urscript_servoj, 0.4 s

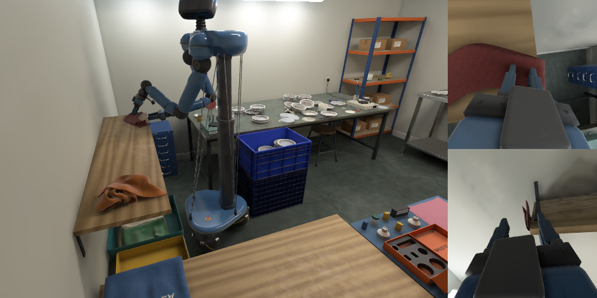R joints -23 -34 120 -76 -28 -100, 432 -179 1090, 98 -8 -16, 9 100 0, 62. L joints -43 24 102 -15 -98 24, 531 -121 1152, 51 -12 -85, -23 -97 0, 29. Torso joints 840. Base. Camera 363 1708 1676, -24 -87 -44, -96 27 -2
servoj([-0.3965, -0.5899, 2.1019, -1.3334, -0.4906, -1.7531]) # right
rq_move(88) # right
servoj([-0.7427, 0.4135, 1.7843, -0.2583, -1.7048, 0.4126]) # left
rq_move(177) # left
set_torso([0.840])
set_base([0.000, 0.000, 0.0000])

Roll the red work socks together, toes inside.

servoj([-0.3457, -0.5404, 2.0668, -1.2880, -0.4326, -1.8167]) # right
rq_move(101) # right
servoj([-0.7550, 0.4007, 1.8015, -0.2636, -1.7149, 0.4203]) # left
set_base([0.000, 0.000, -0.0002])
